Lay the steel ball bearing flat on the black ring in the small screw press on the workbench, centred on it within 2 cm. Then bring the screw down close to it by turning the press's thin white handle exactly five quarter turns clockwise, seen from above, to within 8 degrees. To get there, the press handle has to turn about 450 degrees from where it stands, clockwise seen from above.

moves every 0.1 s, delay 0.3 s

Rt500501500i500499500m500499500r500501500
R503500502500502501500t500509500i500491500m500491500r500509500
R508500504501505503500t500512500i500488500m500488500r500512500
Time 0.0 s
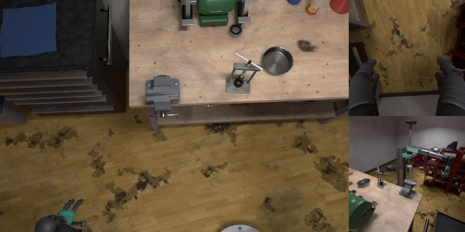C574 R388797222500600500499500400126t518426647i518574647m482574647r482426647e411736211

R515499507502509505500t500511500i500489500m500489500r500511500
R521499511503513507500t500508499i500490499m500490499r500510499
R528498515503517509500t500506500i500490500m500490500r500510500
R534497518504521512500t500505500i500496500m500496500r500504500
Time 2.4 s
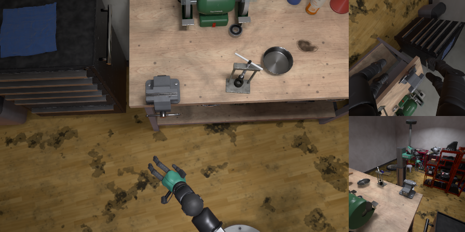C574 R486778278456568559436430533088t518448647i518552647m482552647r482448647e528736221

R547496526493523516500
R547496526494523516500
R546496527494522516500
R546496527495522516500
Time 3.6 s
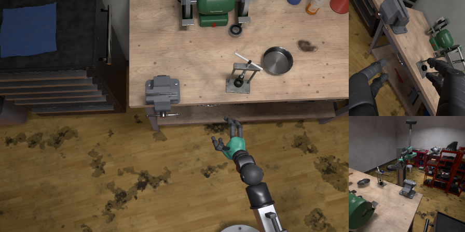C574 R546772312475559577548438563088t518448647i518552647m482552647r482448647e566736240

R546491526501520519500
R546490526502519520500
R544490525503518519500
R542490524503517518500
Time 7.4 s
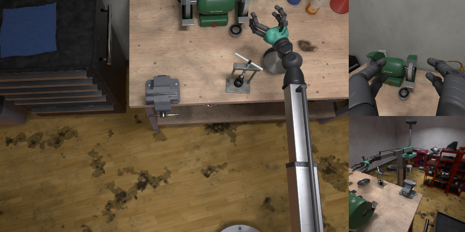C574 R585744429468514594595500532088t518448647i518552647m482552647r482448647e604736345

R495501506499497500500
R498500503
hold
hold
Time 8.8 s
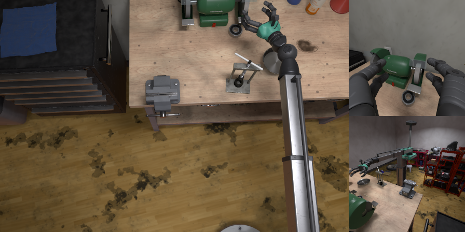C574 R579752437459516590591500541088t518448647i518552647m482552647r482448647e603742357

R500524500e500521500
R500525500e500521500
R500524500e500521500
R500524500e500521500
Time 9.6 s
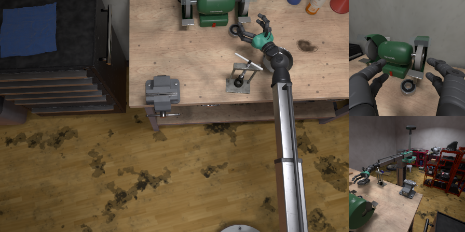C574 R579774437459517590591500541088t518448647i518552647m482552647r482448647e603765357

R500525500e500521500
R500524500e500521500
R500524500e500521500
R500524500e500521500
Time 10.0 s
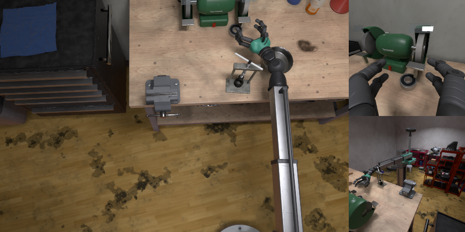C574 R579783437459517590591500541088t518448647i518552647m482552647r482448647e603772357

R500523500e500521500
R500520500e500521500
R500514500e500518500
R500508500e500509500
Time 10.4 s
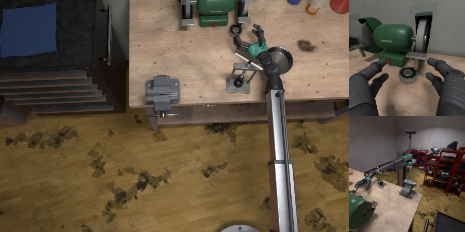C574 R579793437459517590591500541088t518448647i518552647m482552647r482448647e603782357

hold
hold
R500504505498499499500
R500509510496498499500
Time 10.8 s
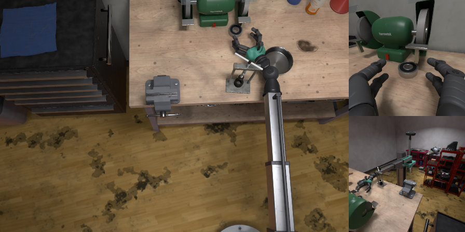C574 R579800437459515590591500541088t518448647i518552647m482552647r482448647e603790357

R499513515494496498500
R497514517494496497500
R494512520495496497500
R491509521496497498500
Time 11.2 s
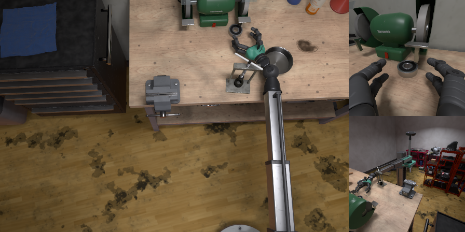C574 R579801439458519589590500543088t518448647i518552647m482552647r482448647e604790359

R491507519497498498500
R491504515
R494502510499499499500
R497502505
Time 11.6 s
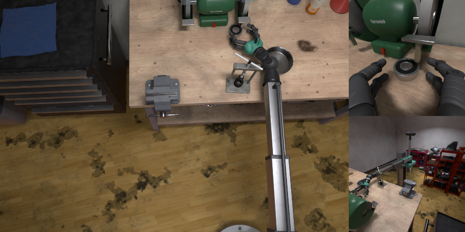C574 R576807448454528584588500548088t518448647i518552647m482552647r482448647e603790373

R499501502
hold
hold
hold
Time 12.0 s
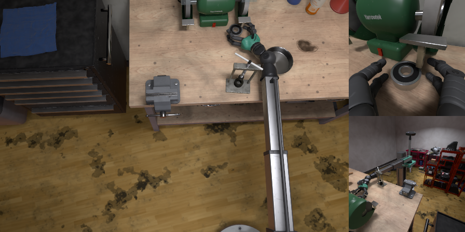C574 R574808452453530583587500549088t518448647i518552647m482552647r482448647e602790376

R500500501500501501500t500503500i500497500m500497500r500503500
R501500503t500510500i500487500m500487500r500513500
R501500503500501500500t500505500i500495500m500495500r500505500
R502500502500502500500t500504500i500494500m500494500r500506500
R503500501t500510499i500485499m500485499r500516499
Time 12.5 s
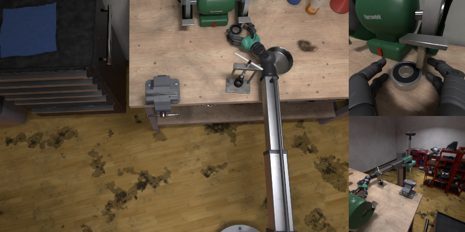C574 R573808452453529583587500549087t518449647i518552647m482552647r482448647e601790376

R503500501500501500500t500513499i500480498m500480498r500521498
R503500502500502500500t500519497i500473495m500473495r500530495
R502500501t500509498i500485497m500480496r500523496
R501500500500501500500t500494501i500508501m500499500r500505500
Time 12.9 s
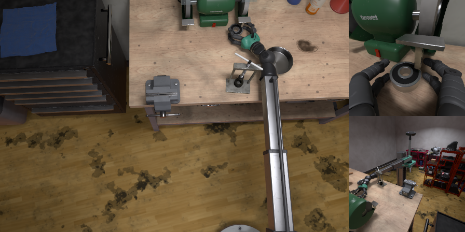C574 R574808453455529584588501547061t518460647i518537646m482539647r482458647e601790377

R501500500501501499500t500493502i500509501m500496500r500508500
R502500500501502499500i500509501m500495500r500510500
R503500501500502500500i500501500m500499500r500502500
R503500502t500507499i500488498m500489499r500511499
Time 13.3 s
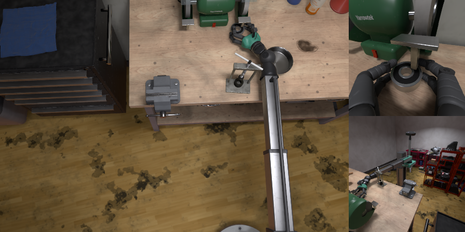C574 R575808454457530585589501545043t518471645i518529646m482539647r482459647e601790377

R503500502500501500500t500514497i500476495m500478496r500521496
R503500502500502500500t500521494i500468490m500467491r500533492
R502499500t500520493i500471489m500462488r500539489
R502497495502501500500t500511495i500477490m500464488r500538489
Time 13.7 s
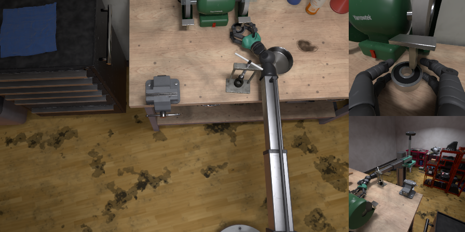C574 R577808455459529586590500543045t518469646i518530646m482539647r482459647e601790377

R502494488503500501500t500485505i500512503m500491500r500513500
R502493479503500501500t500480507i500516503m500489500r500515500
R502494474502501501500t500483506i500518504m500487500r500517499
R503496475502502501500t500495502i500507501m500483499r500519498
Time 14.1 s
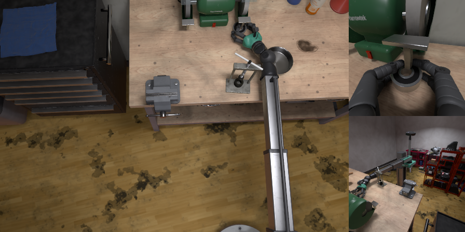C574 R578808455461529587591500541011t518490640i518517644m482538646r482459647e602790376

R501495475503503501500i500499500m500481498r500521497
R500491478504503501500t500501500m500478497r500522497
R500486483506503502500m500476496r500524496
R500485487506502503500m500474495r500526495
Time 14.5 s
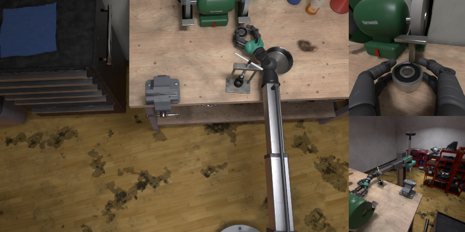C574 R580806446462525589592501540047t518470647i518532647m482540648r482461648e602790366

R499489490505501502500m500472495r500527495
R500492494504501501500m500470494r500529494
R500494497503501501500m500468493r500530493
Rm500466491r500532492
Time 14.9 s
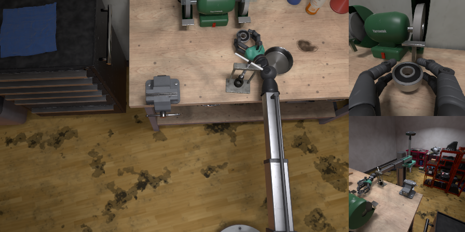C574 R580800438465517592593500536043t518471647i518529647m482540648r482461648e601790356

R500499499m500464490r500534491
Rm500463490r500535491
Rm500461489r500537490
R501500499m500460488r500538489
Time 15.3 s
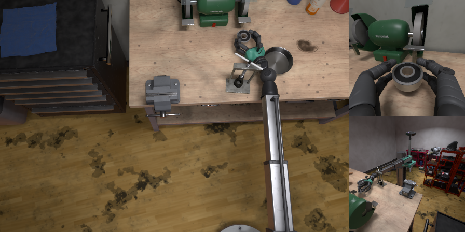C574 R580798436466513593594500535043t518471647i518529647m482540648r482461648e600790354

R505498495501501500500m500458486r500540488
R510496489502502501500m500456485r500541487
R516494481503503501500m500455485r500543486
R522493475504504501500m500454484r500544485
R526493468504505501500m500453484r500545484
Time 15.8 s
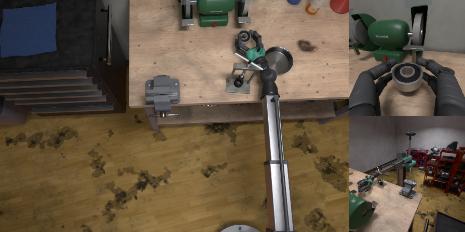C574 R581798435466513593594500534043t518471647i518529647m482540648r482461648e601790353

R528494462503507501500r500546484
R528495457502508501500
R526497455501508500500
R526498454500507500500
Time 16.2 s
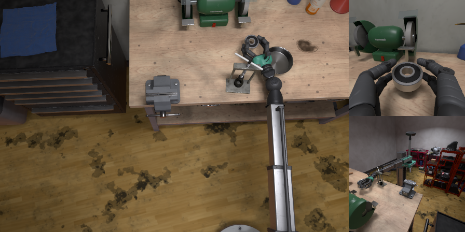C574 R590795424472508596596500529043t518471647i518529647m482539648r482461648e606790341

R525499453500507500500
R519500452500507500500
R510502450499506500500
R501504449498504500500
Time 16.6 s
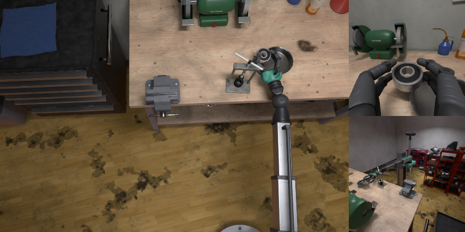C574 R602794405483506598598500517043t518471647i518529647m482539648r482461648e611790320

R493506449497503500500
R486507450497503499500
R482506452497502499500
R479505462498502500500
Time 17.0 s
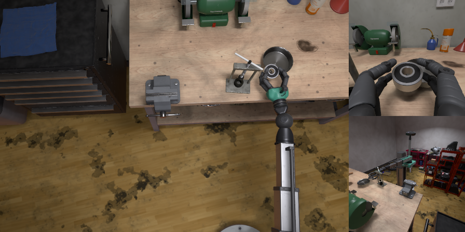C574 R607795380492509599600500508043t518471647i518529647m482539648r482461648e609790291

R476504473498502500500
R474504481498502500500
R476503486499503500500
R476502491499503500500
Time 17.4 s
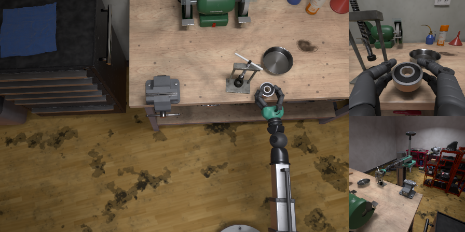C574 R599797361495513599600500505043t518471647i518529647m482539648r482461648e600790274

R476502497499503501500
R476502501500503501500
R475501504500504500500
R471501506499504500500
